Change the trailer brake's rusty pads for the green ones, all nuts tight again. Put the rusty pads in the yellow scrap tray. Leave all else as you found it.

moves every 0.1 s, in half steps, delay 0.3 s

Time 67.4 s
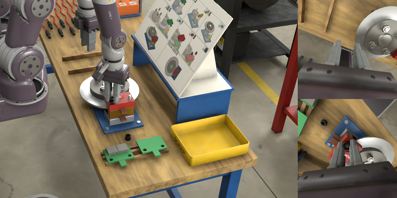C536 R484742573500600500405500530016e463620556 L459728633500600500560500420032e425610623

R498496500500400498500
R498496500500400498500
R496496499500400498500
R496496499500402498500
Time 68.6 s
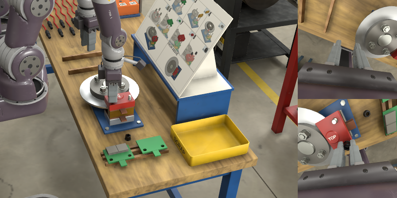C536 R484741573500600500511500401016e463619556 L459728633500600500560500420032e425610623

R499470490500526500500
R501474480500552500500
R506482473500576500500
R507492467500594500500
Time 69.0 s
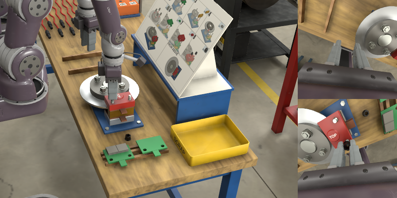C536 R484738572500600500507500400016e461617555 L459728633500600500560500420032e425610623

R507506463500602500500
R507516463500602500500
R507522463500602500500
R507528465500602500500
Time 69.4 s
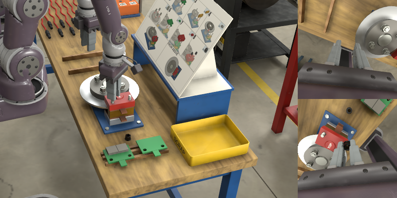C536 R485735566500600500447500415016e460614550 L459728633500600500560500420032e425610623

R504532470500602500500
R504534474500602500500
R503536476500602500500
R503536480500602500500
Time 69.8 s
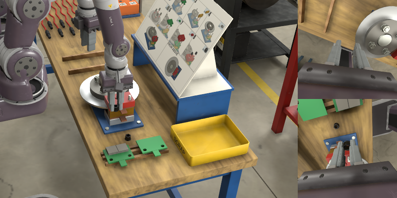C536 R487741558500600501402500478016e465617547 L459728633500600500560500420032e425610623

R502540486500602500500
R501542490500600500500
R501544492500588500500
R499548494500570500500
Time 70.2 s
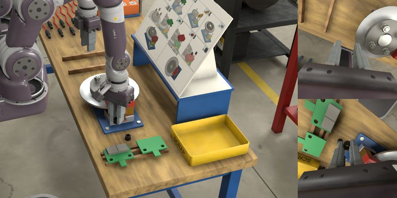C536 R488749554500600500416499554016e471623547 L459728633500600500560500420032e425610623

R498548498500542498500
R498542500e504544503 Le502500500
R498530500e496534499 Le504500501
R498518500e496522497 Le504500501
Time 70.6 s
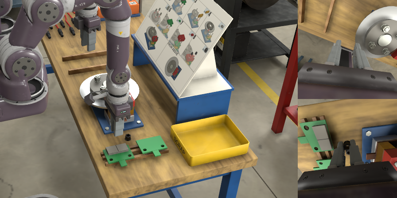C536 R488760552500600500462500592016e479632549 L459728633500600500560500420032e425610623

R498508500e500512502
R498502500500500500514e500504500
R498502500e498504500
Re498504498 Le500502500
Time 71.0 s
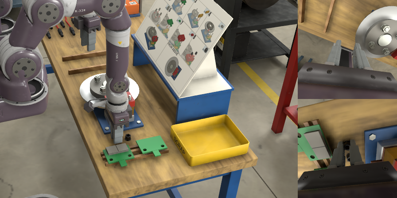C536 R488767552500600500464500593016e479640549 L459728633500600500560500420032e425610623

hold
hold
hold
R500486500
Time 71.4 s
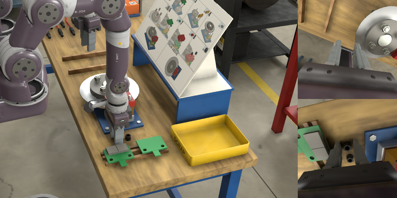C536 R488767552500600500464500593030e479641549 L459728633500600500560500420032e425610623

R498470500
R496444499e469452488 Le502500500
R498422500e453434479
R498406498 Le500500500
R498402500500494502540
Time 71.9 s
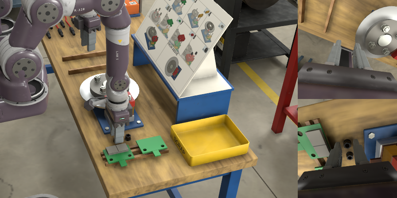C536 R488764552500600500464500593030e478637549 L459728633500600500560500420032e425610623

R499414510500460502540
R499432524498424502540
R500452540498406500523
R500466553500400500500
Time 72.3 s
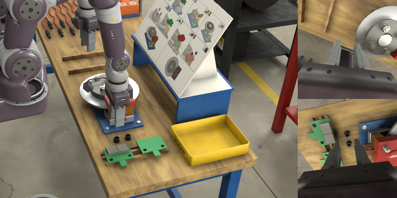C536 R488745552501600501462500593051e466621543 L459728633500600500560500420032e426610623

R501480561500398502500
R503492565500400502500
R503500561500406500500
R500504555500416500500
